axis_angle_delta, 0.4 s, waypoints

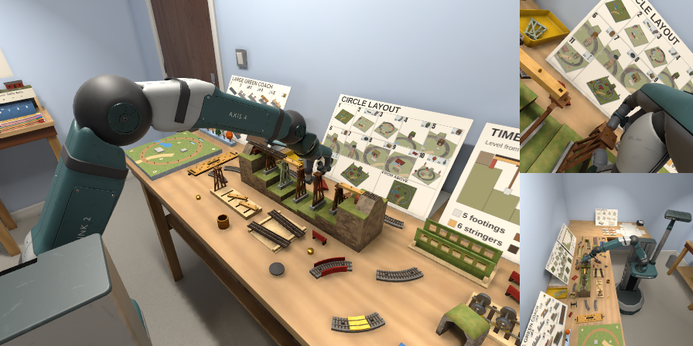R 145 -641 125, -1 -7 -100, 13 -99 7, 17, tips 17 24 107, 17 68 108, 6 45 63. Base. Camera -361 -154 562, 74 -43 -51, -53 -84 -7

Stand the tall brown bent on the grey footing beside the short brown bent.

position: 0.0 0.2 -0.2; gripper: 0.2; thumb: 0.0 0.4 -0.2; index: 0.1 -0.7 -0.2; middle: 0.0 0.0 0.0
base: 0.0 0.0 0.0
